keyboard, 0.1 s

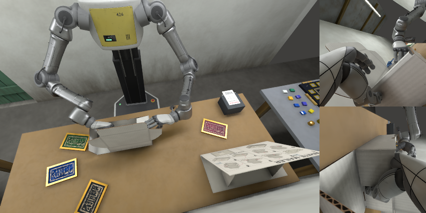R -279 855 326, 32 67 -67, 92 -6 38, 0, tips 17 43 134, 24 60 136, 6 56 135, -11 54 131. L -60 787 357, -63 62 -47, 64 76 14, 59, tips 13 -17 134, 24 -94 136, 6 -90 135, -11 -90 131. Base. Camera 877, 0 83 55, 100 0 0

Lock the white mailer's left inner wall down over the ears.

L> f2 s1 i1 l3 x6 thumb 0 -2 -1 index 0 2 0 middle 0 2 -1 ring 0 2 0
